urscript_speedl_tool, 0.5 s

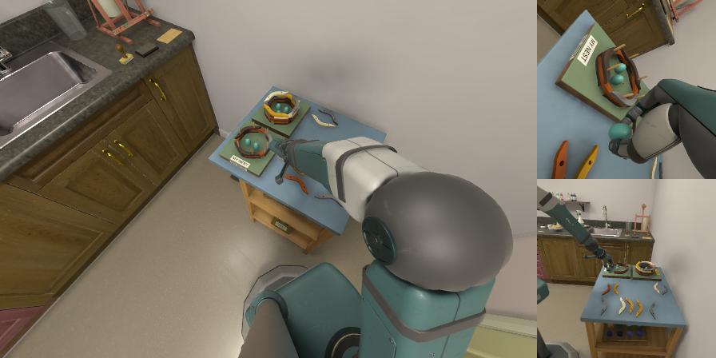R 56 630 412, 27 94 20, -61 1 79, 10, tips 15 29 124, 15 65 125, 7 43 69. Base. Head 62 63. Camera 740, 0 89 45, 100 0 0

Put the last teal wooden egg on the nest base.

speedl(in_tool([-0.018, 0.228, -0.020, -0.05, -0.01, -0.11]), a=5)
rq_move(255)
set_thumb([0.000, 0.000, 0.000])
set_index([0.000, 0.000, 0.000])
set_middle([0.000, 0.000, 0.000])
set_base([0.000, 0.000, 0.000])
set_head([0.00, 0.00])
